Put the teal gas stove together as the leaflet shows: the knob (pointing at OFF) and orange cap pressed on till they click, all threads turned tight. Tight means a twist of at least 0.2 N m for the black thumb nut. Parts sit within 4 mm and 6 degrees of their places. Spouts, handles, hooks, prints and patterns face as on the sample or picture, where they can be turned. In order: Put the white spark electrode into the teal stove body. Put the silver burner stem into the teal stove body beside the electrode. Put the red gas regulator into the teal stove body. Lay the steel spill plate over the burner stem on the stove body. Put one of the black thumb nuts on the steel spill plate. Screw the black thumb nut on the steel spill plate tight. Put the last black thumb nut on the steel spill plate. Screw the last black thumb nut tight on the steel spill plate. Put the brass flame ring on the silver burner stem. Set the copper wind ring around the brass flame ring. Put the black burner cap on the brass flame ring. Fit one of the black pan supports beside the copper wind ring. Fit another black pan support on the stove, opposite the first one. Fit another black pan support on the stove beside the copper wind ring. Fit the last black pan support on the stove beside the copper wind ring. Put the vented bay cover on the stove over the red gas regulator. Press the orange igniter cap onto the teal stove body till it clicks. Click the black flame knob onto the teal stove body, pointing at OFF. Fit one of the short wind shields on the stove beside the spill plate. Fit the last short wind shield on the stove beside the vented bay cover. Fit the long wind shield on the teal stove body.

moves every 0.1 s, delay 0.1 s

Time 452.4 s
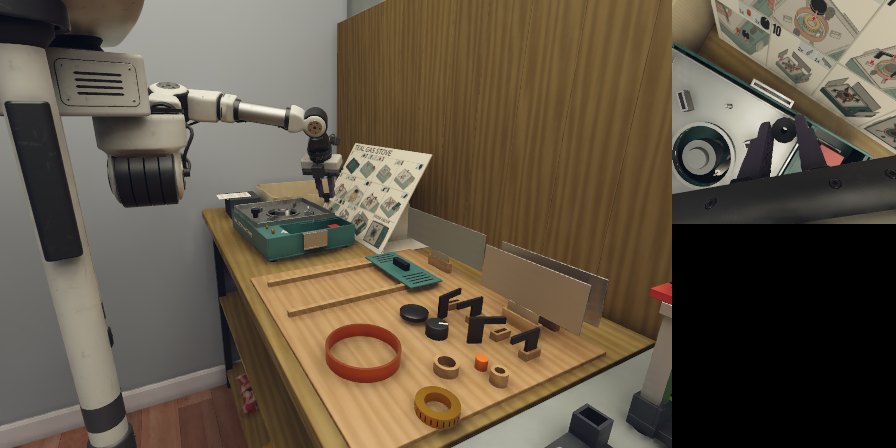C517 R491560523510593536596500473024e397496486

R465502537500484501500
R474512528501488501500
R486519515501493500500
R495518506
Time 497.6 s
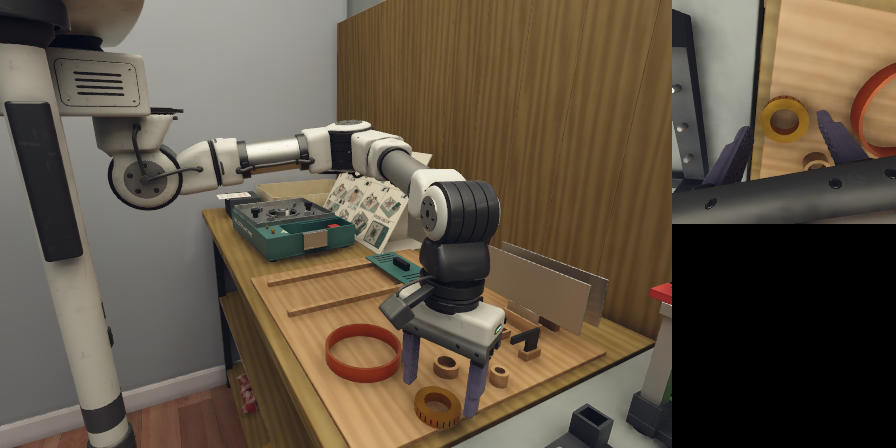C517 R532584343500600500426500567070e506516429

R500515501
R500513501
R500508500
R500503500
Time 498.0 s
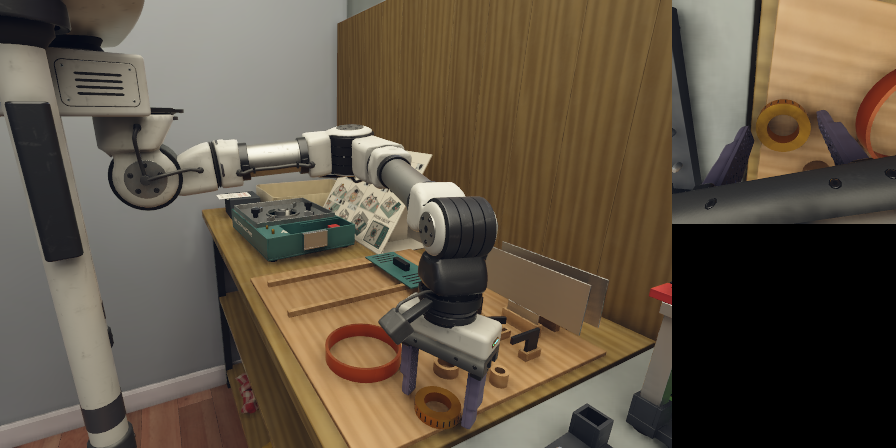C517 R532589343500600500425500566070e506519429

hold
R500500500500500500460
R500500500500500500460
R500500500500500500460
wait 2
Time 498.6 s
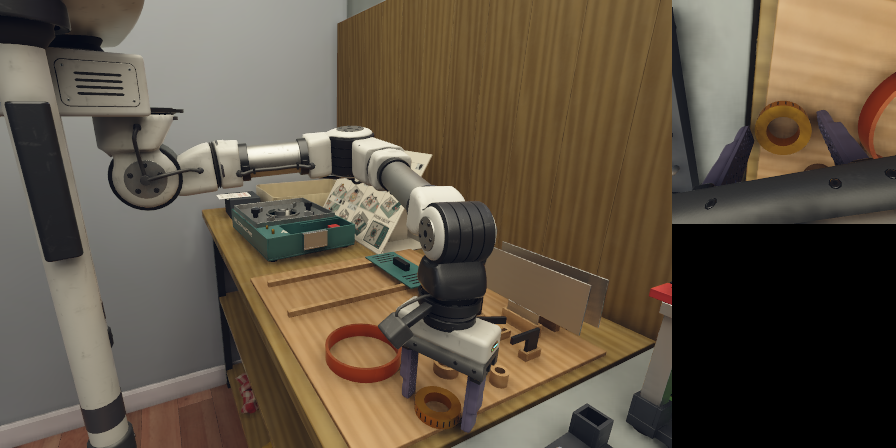C517 R532590343500600500425500566070e506519429

R500500500500500500460
R500500500500500500490
R500500500500500500490
R500500500500500500490
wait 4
R500492500e500499500
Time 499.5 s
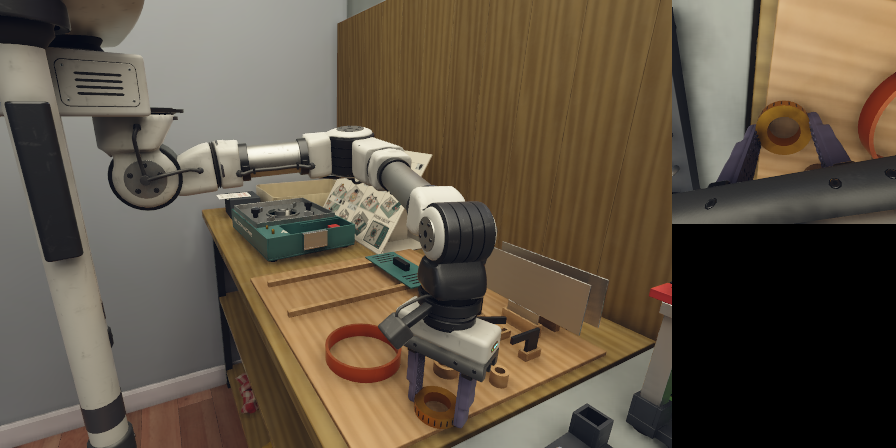C517 R532590343500600500425500566051e506519429

R499483502e498494505
R494476514500499500500e494490516
R489475530500497500500e488488530
R483480545500495500500e480488546
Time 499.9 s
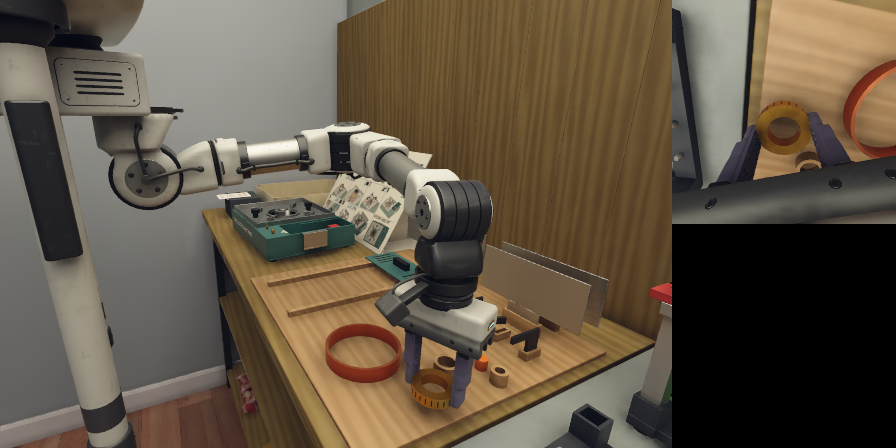C517 R530583347500600500424500566051e506517432

R479488554500495501500e473489554
R476492558500495501500e468491555
R476492559500494500500
R476492559500494500500
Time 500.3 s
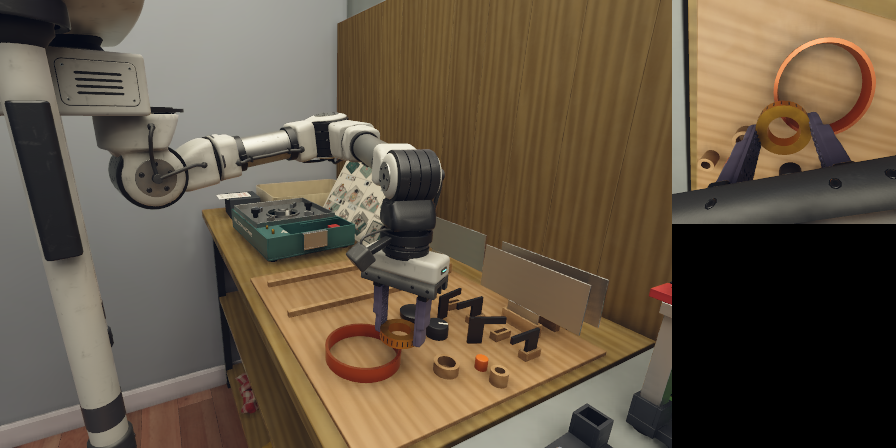C517 R521578369500600499420500560051e495513452

R477492559500494501500
R477493559500495501500
R477493559500495500500
R477492560501494500500
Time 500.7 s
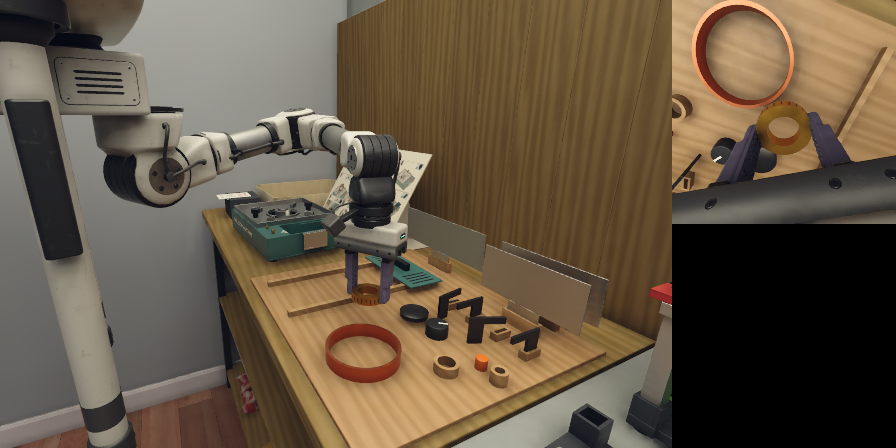C517 R512575393500600499415500553051e477510473

R477492560501494500500
R476492559500494501500
R476493559500494501500
R477493559500494500500
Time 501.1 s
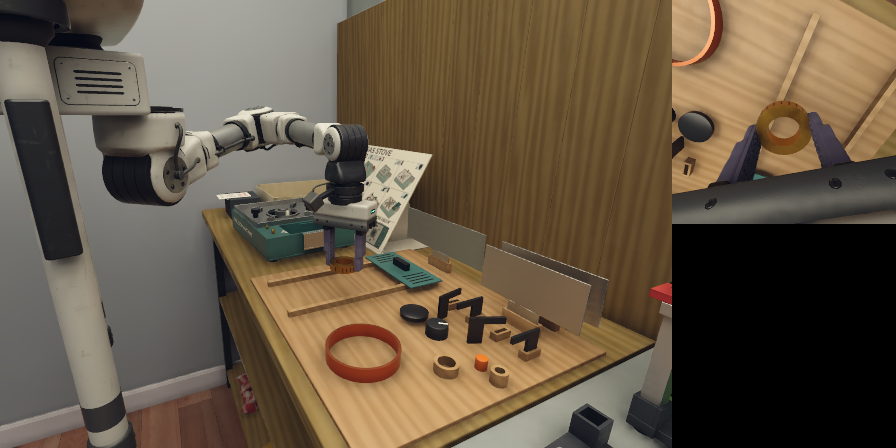C517 R502572417500600499411500546051e450509488

R477493559501495500500e431507513
R477492559501495500500
R477493559500494500500
R477493559500494500500
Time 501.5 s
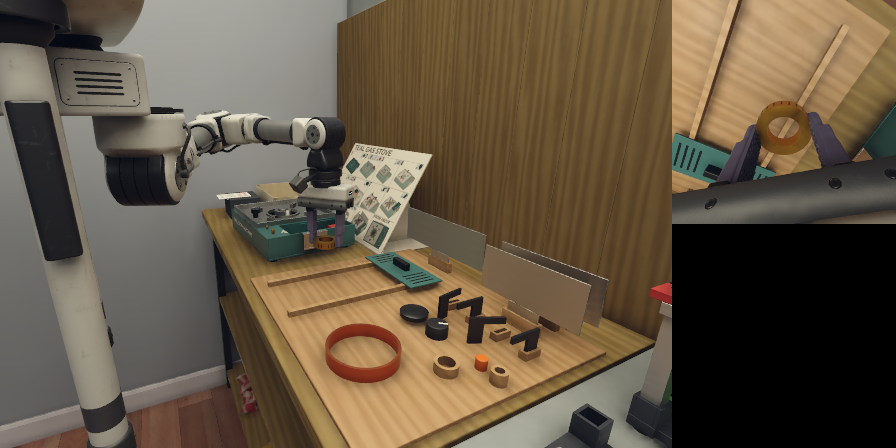C517 R493569441500600499408500539051e422512493

R476493559501494501500
R476492559501494501500
R477492559501494500500
R477493559500495500500
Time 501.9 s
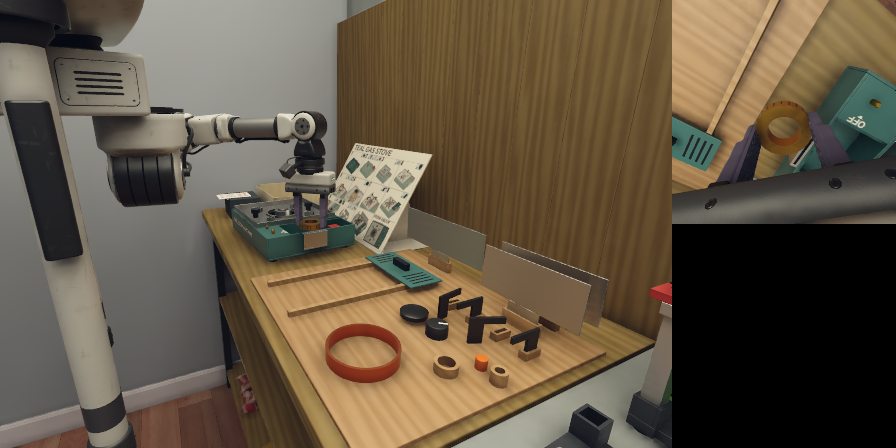C517 R483566465499600499405500531051e399514491

R477493559500495500500
R476493560501494500500
R476493559501494500500
R476493559501494501500
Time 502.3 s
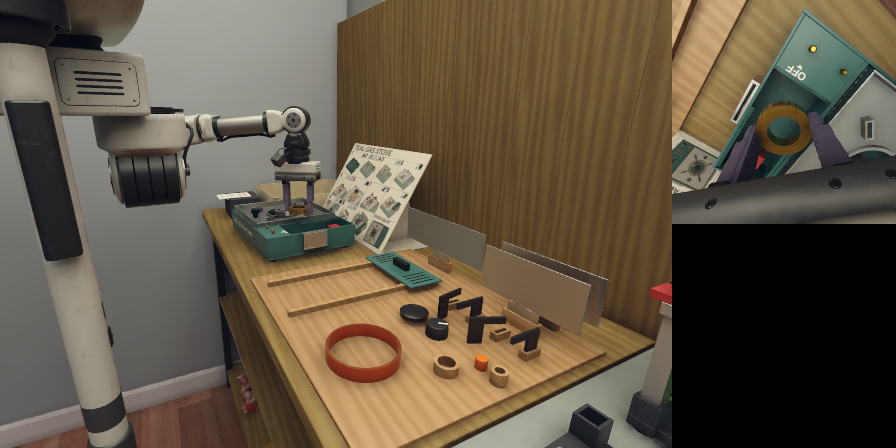C517 R473563489500600499403500524051e385515486

R477494559500494501500
R477493559500494500500
R477495557501495500500
R480503549501495501500
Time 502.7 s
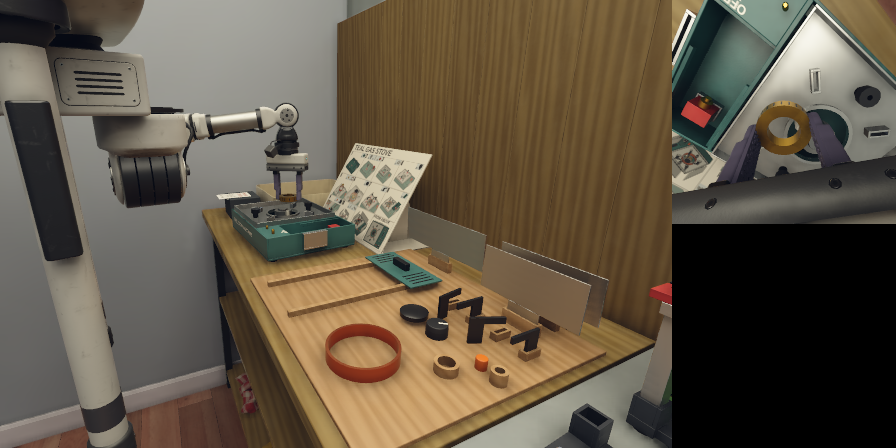C517 R464560513500600498401500516051e380515484

R485513538501496501500
R493519522
R498520508
R501512500
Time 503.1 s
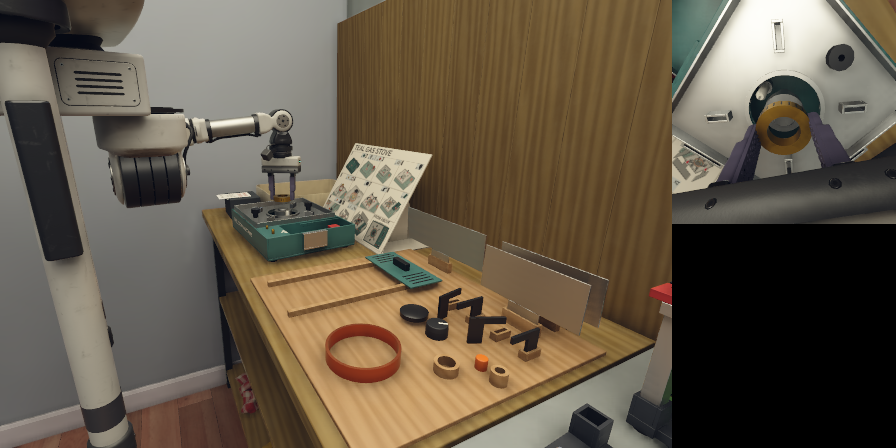C517 R458566526499600499401499511051e379517484

R501505499
hold
hold
R501504499
R500509499
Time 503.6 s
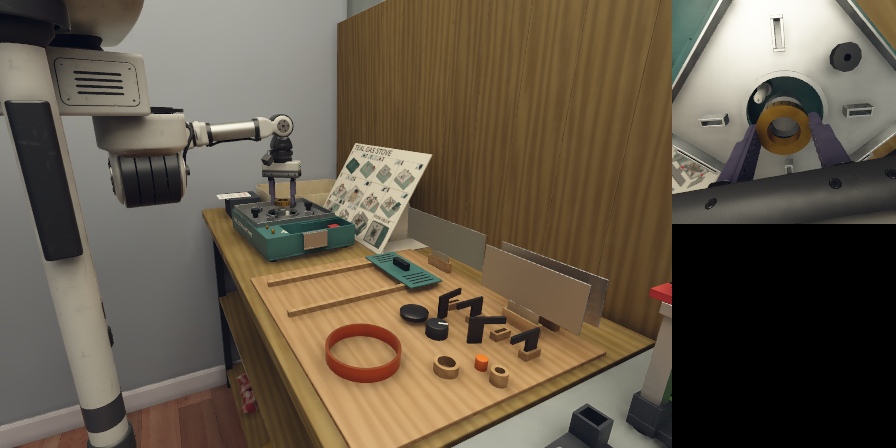C517 R458568526499600499401499511051e379519484

R500511500
R499510500
R500506500
hold
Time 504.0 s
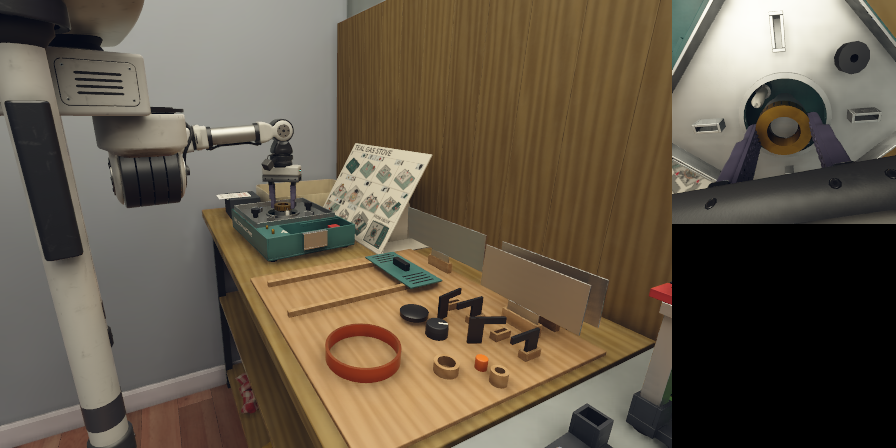C517 R458572526499600499401499511051e379521484

hold
R500501500500500500515
hold
hold
hold
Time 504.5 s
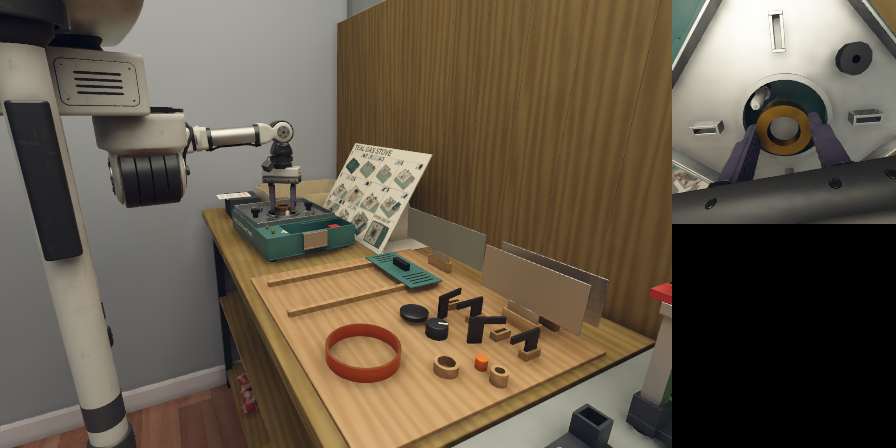C517 R458572526499600499401499511056e379521484

hold
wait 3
R500491500
R501482498
R505472490
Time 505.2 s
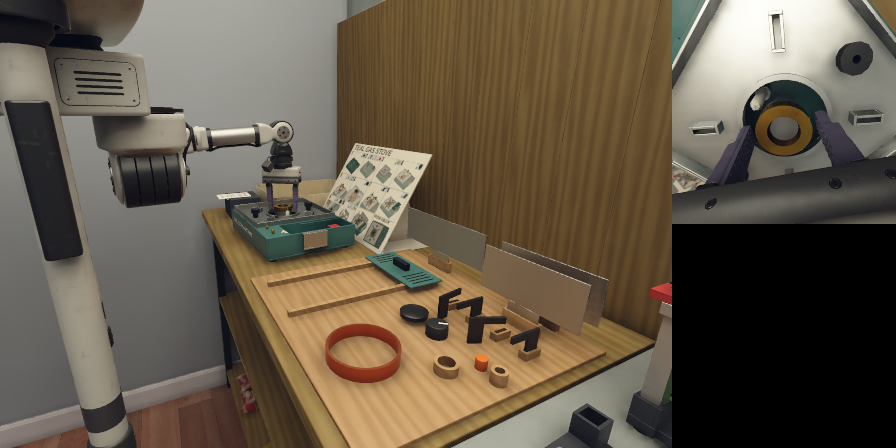C517 R458572526499600499401499511066e379521484

R509470478500500500460
R516479462500500500460
R522493448500500500460
R525501441500500500461
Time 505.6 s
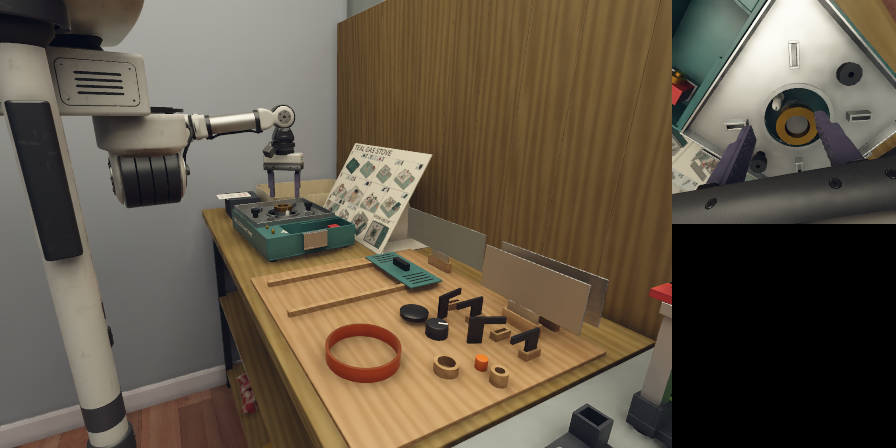C517 R462561518499600500401499511057e379515484

R526503440
R525504440
R525504440499500499500
R525504440
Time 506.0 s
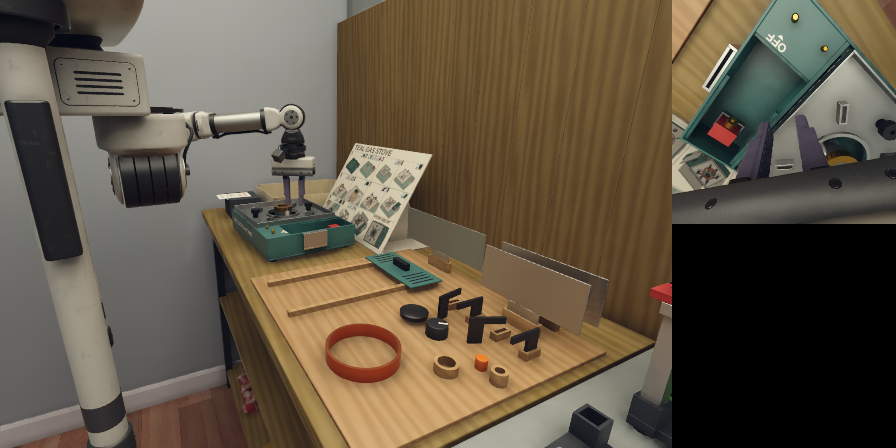C517 R472562494499600500401499511023e383513485

R526504440
R526504440
R525504441
R525504441
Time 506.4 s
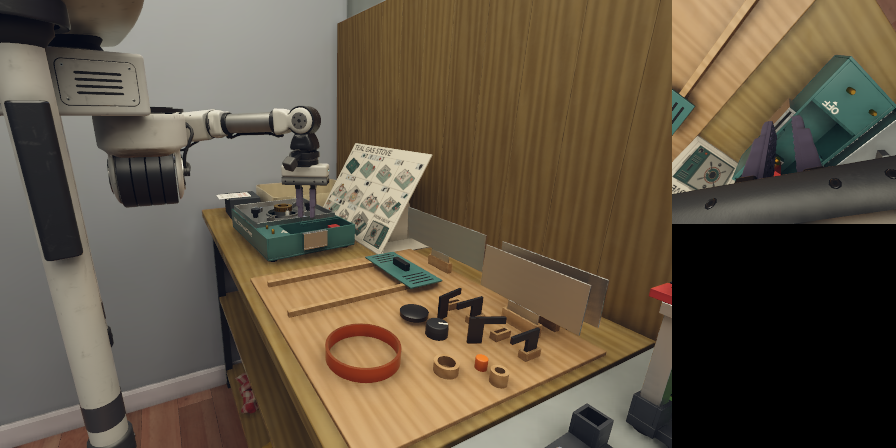C517 R482564469500600500401500511018e394511489

R525504440
R525504440499500500500
R525504440
R525504441
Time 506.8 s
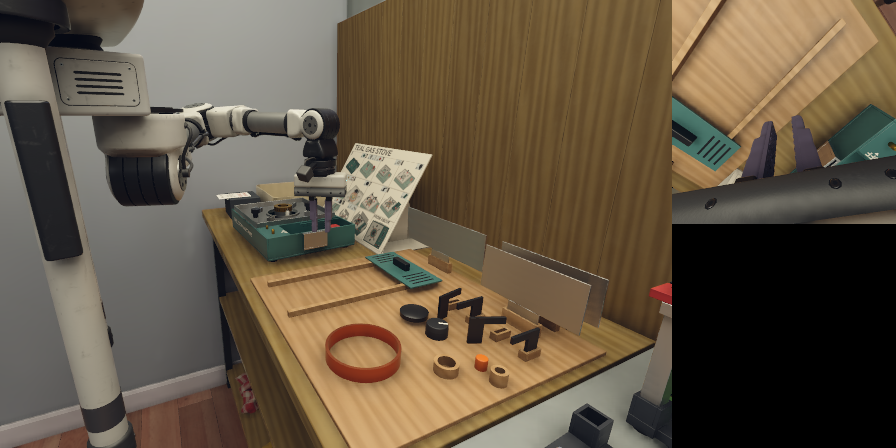C517 R492566445499600500401499511018e415507492

R525504440
R524505440
R524504441
R525504441
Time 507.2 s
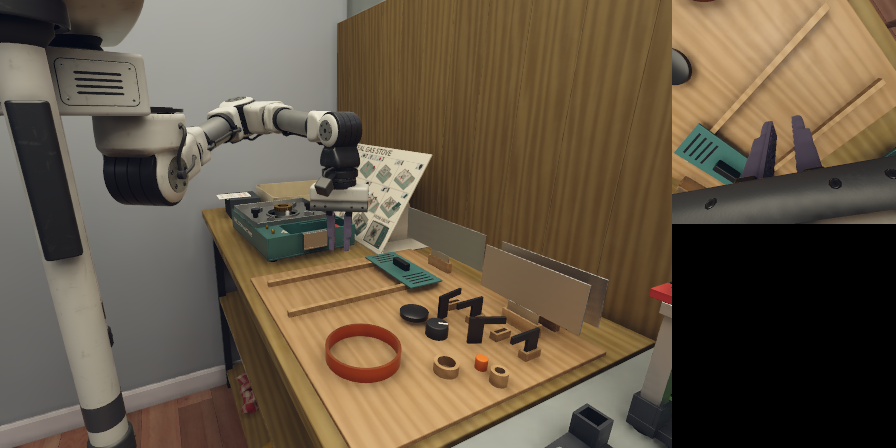C517 R502568421500600500401500511018e443504489

R525504441
R525504441
R525504441
R525504441
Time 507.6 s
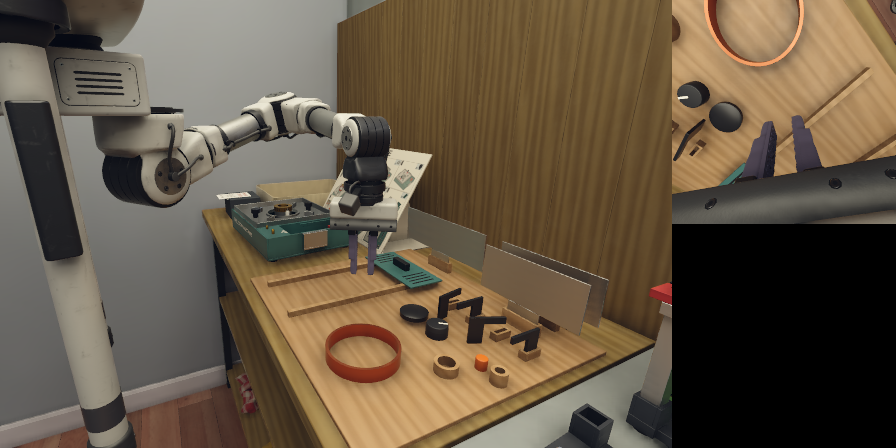C517 R512569397500600500401500511018e469501476

R524506442
R520513451
R515521462
R508524480
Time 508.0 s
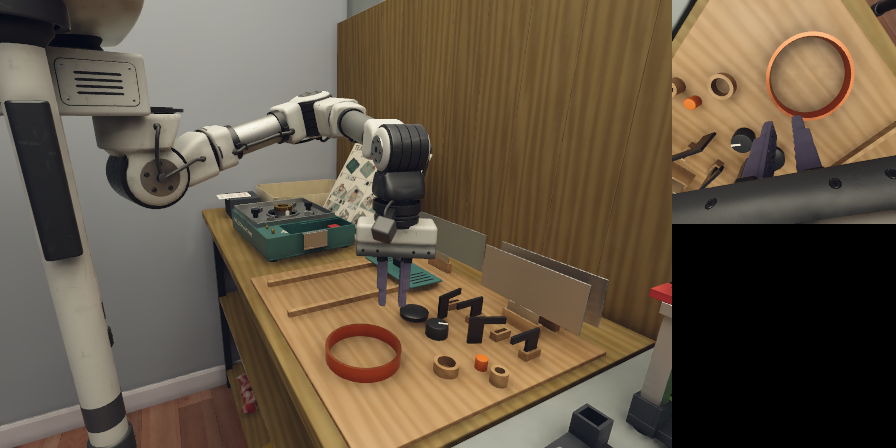C517 R522572374500600500401500511018e489502457

R503521493
R501512500
R500504500500501500500
hold
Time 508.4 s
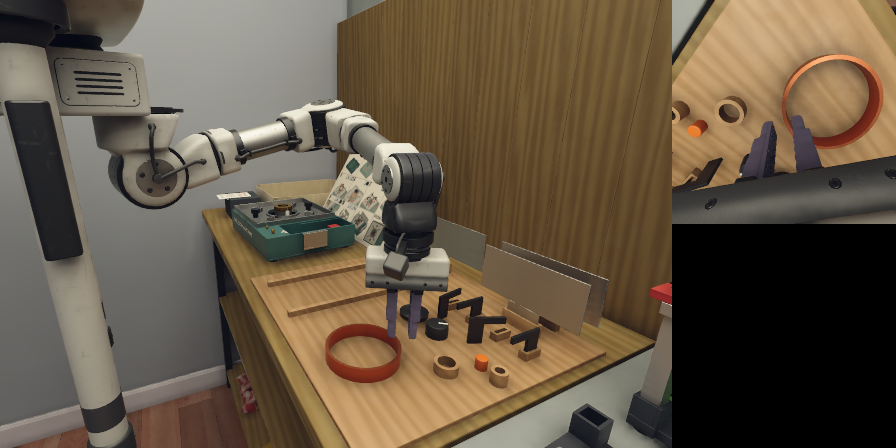C517 R524580368500600500401500511018e494507453

hold
R499505501
R499510501500499501500
R499514501
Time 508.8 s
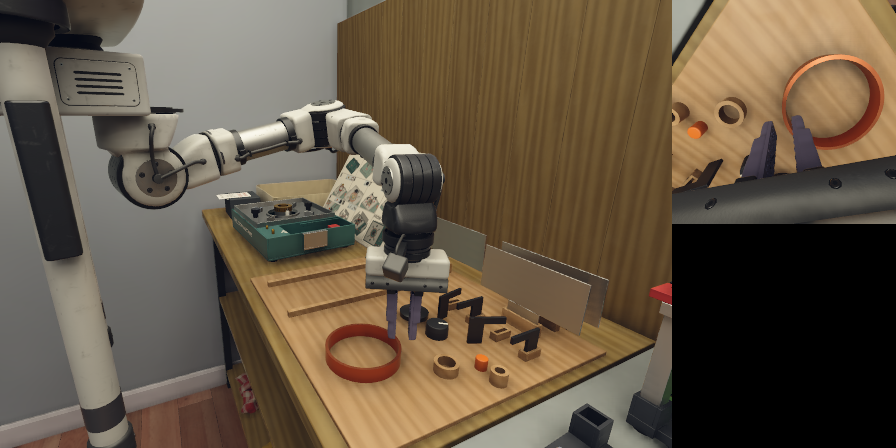C517 R524581368500600500401500512018e494507452

R500515500
R500515500
R500512500
R500507500
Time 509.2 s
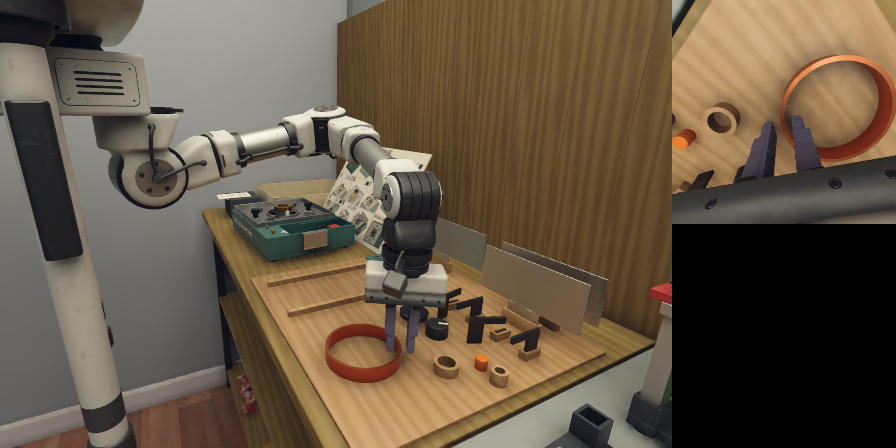C517 R524587369499600500401499511018e495510452

hold
hold
R500500500500500500481
hold
hold
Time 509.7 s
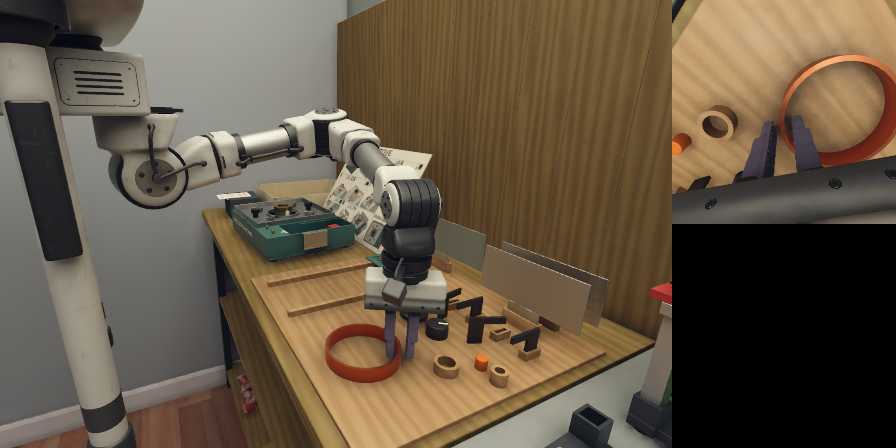C517 R524588369499600500401499511018e495511452

hold
hold
hold
hold
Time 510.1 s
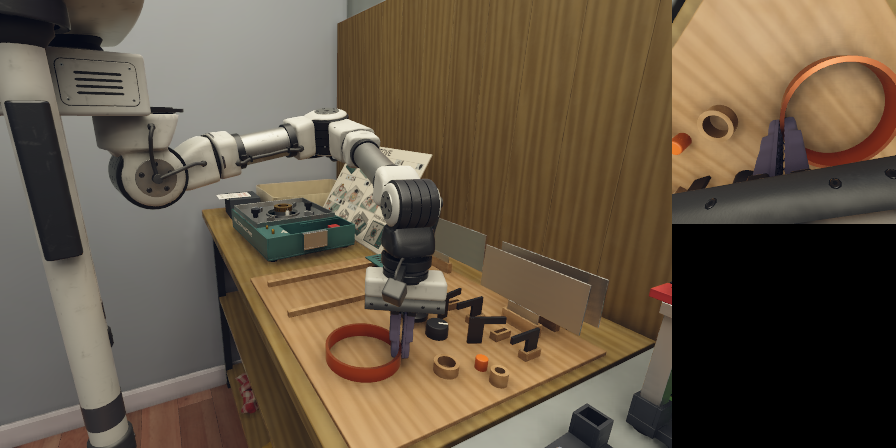C517 R524588369500600500401500511004e495511452

hold
R500492500
R499484502
R495477514
R491476529500499500500
R486480544e466491540
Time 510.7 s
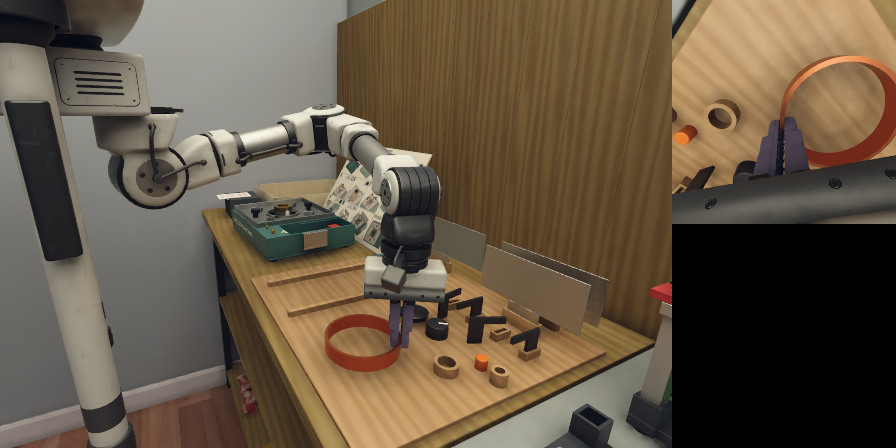C517 R523583370500600500401500511004e493508454

R483487554500498500500
R481492559
R481493559500498500500
R481493559
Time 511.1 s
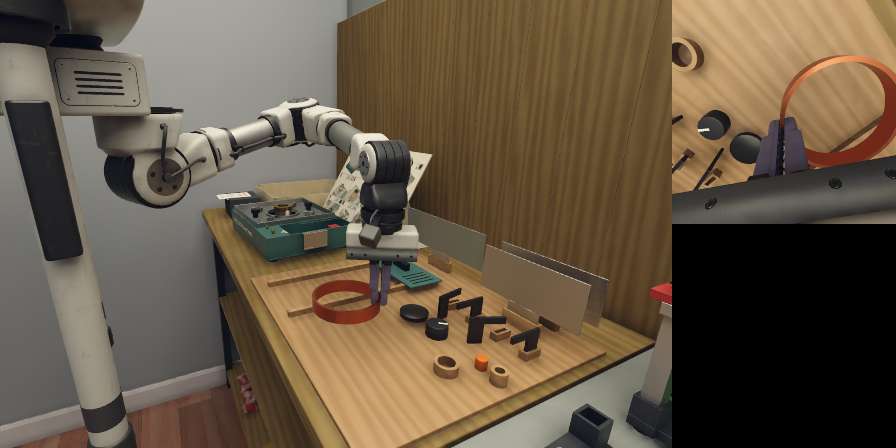C517 R517577391500600499400500509004e477505471

R481493559500498501500
R481493559500498501500
R481493558500498500500
R481492559501498500500
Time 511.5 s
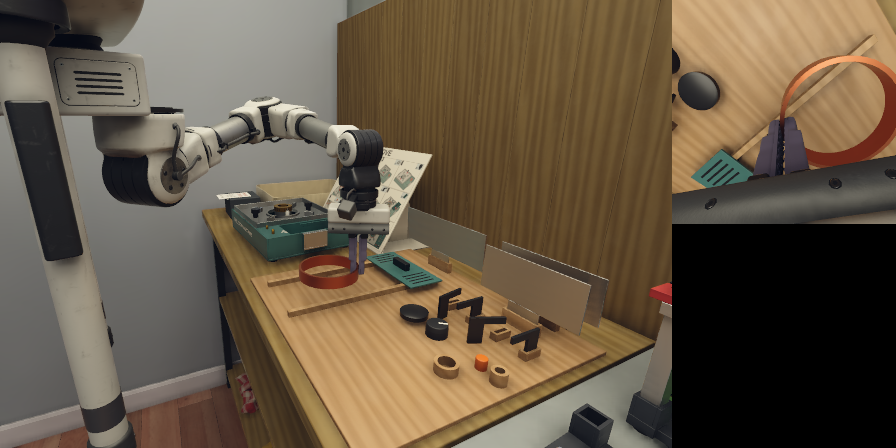C517 R509574415500600499400500506004e453504485

R480493559501498500500
R481493559500498500500
R481493559500498501500
R481493560501498501500
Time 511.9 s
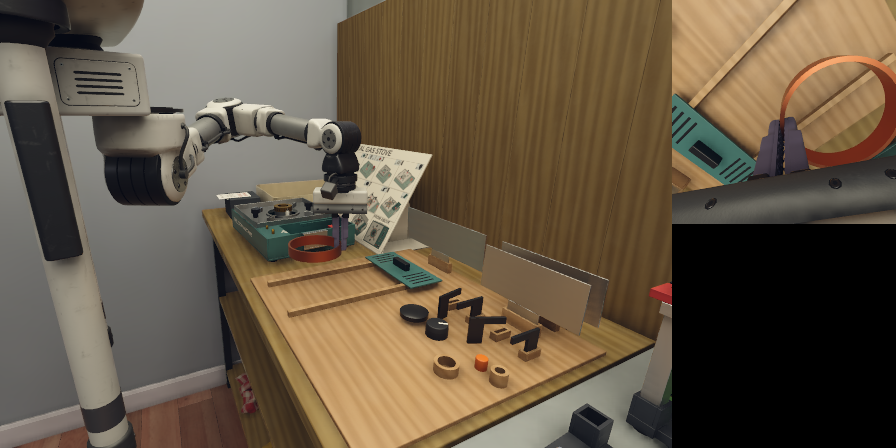C517 R501571439500600499400500504004e427505492

R481493559501498500500
R480493559501498500500
R480493559500498500500
R480493559500498501500
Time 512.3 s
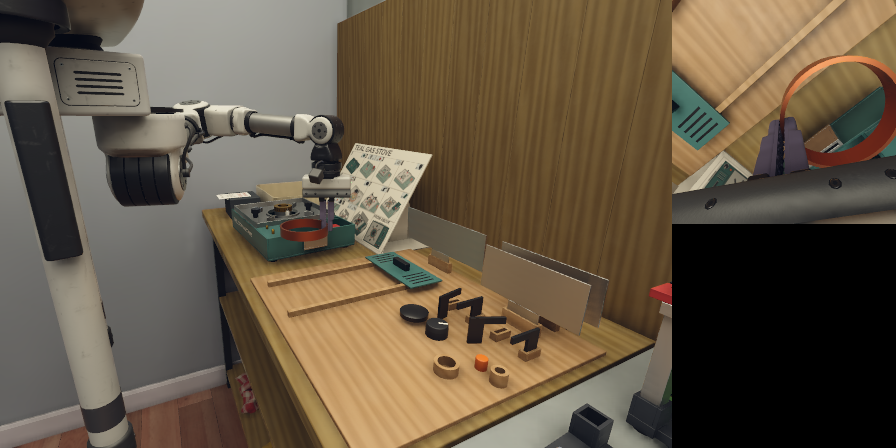C517 R493568463500600499400500501004e407506491

R481493559500498501500
R481493559501498500500
R480493559501498500500
R480493559501498500500
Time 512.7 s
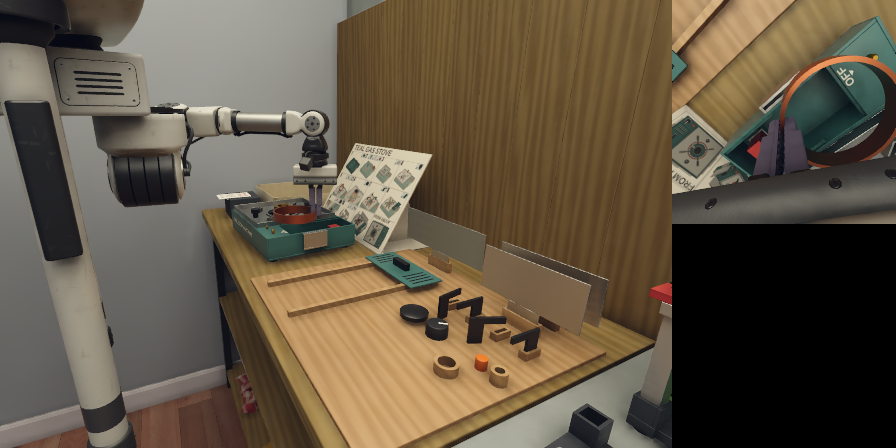C517 R485565487499600498400499499004e395508489

R481493559500498501500
R481494559500498501500
R481496557501498501500
R483504548501498500500
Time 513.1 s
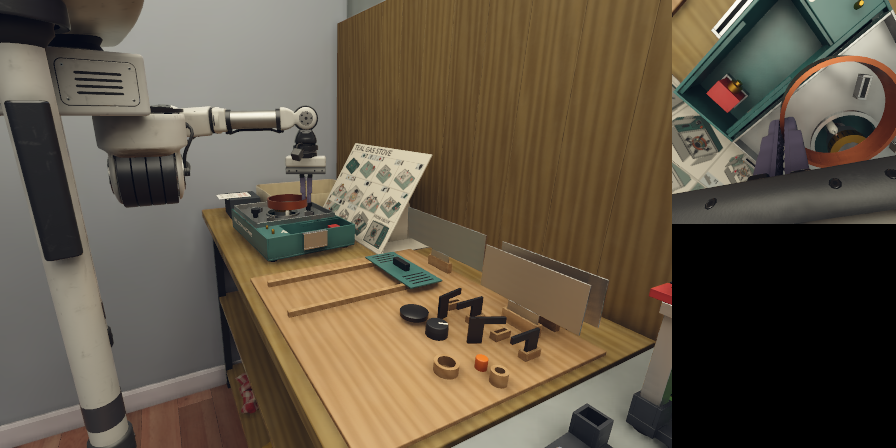C517 R477562511499600498400499496004e391509488

R488514537
R494520520
R499519507
R501511500
